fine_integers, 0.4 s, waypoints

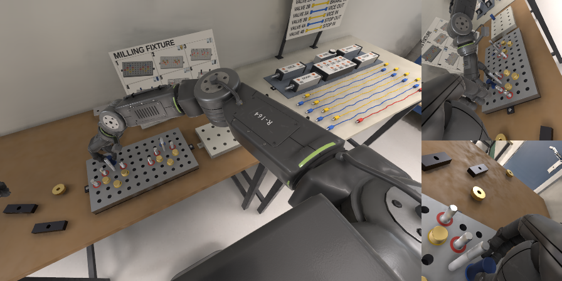R 566 127 61, 0 0 -100, 33 94 0, 16, tips 13 24 104, 20 53 105, 5 54 105, -8 36 47, -18 35 43. L 429 338 209, 0 0 -100, -42 91 0, 81, tips 13 10 103, 18 -89 104, 3 -90 105, -11 -90 102, -24 -88 86. Base. Camera 121 -31 579, 55 -28 -79, -45 -89 0
56561,12711,6119,-5322,-30954,9,1636,1269,2432,10447,1993,5291,10494,504,5364,10543,-808,3567,4741,-1818,3513,4268,42917,33790,20935,-6749,30636,19,8060,1265,1035,10330,1771,-8904,10425,333,-8953,10525,-1053,-9012,10209,-2363,-8788,8574,0,0,0

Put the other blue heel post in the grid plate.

56553,6742,11203,-5465,-30931,24,2861,1268,1838,10447,1999,5973,10491,505,6040,10537,-808,3467,5041,-1818,3363,4568,42920,33774,20951,-6748,30634,38,8060,1264,1034,10330,1775,-8904,10425,332,-8953,10525,-1056,-9012,10209,-2365,-8787,8574,-1,-20,-2
